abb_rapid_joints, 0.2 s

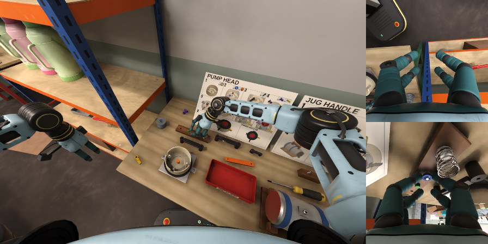R joints 80 32 -103 77 -69 54 29, 519 -66 38, -4 45 -89, -100 -10 0, 17, tips 19 -16 131, 19 17 132, -19 15 131, -19 -15 131. L joints 63 94 -72 124 86 -81 -89, 356 387 125, 0 0 -100, 49 87 0, 32, tips 19 24 131, 19 -24 131, -19 -24 131, -19 24 131. Torso joints 723. Base. Camera 129 1 598, 64 0 -77, 0 -100 0
T_ROB_R: MoveAbsJ [80.0,31.6,-103.5,76.9,-69.4,53.7,29.5], vmax, fine, tool0;
T_ROB_R: g_MoveTo 16.8;
T_ROB_R: Set_thumb [18.6,-16.0,131.2];
T_ROB_R: Set_index [18.6,17.0,131.5];
T_ROB_R: Set_middle [-18.6,15.3,131.2];
T_ROB_R: Set_ring [-18.6,-15.3,131.2];
T_ROB_L: MoveAbsJ [62.6,94.4,-72.1,123.7,86.3,-80.7,-89.2], vmax, fine, tool0;
T_ROB_L: g_MoveTo 32.1;
T_ROB_L: Set_thumb [18.5,24.1,131.1];
T_ROB_L: Set_index [18.6,-24.2,131.2];
T_ROB_L: Set_middle [-18.6,-23.7,130.8];
T_ROB_L: Set_ring [-18.6,24.1,130.8];
Set_torso [723.1];
Set_base [0.0,0.0,0.0];

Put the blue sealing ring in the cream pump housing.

T_ROB_R: MoveAbsJ [79.9,31.5,-103.5,76.7,-69.4,53.7,29.4], vmax, fine, tool0;
T_ROB_R: g_MoveTo 1.8;
T_ROB_R: Set_thumb [18.6,-15.1,131.0];
T_ROB_R: Set_index [18.6,13.0,129.5];
T_ROB_R: Set_middle [-18.6,12.3,130.2];
T_ROB_R: Set_ring [-18.6,-12.3,130.2];
T_ROB_L: MoveAbsJ [62.6,94.3,-72.1,123.6,86.3,-80.8,-89.2], vmax, fine, tool0;
T_ROB_L: g_MoveTo 31.8;
T_ROB_L: Set_thumb [18.5,23.8,131.1];
T_ROB_L: Set_index [18.6,-24.0,131.1];
T_ROB_L: Set_middle [-18.6,-23.7,130.7];
Set_base [0.1,0.0,0.0];
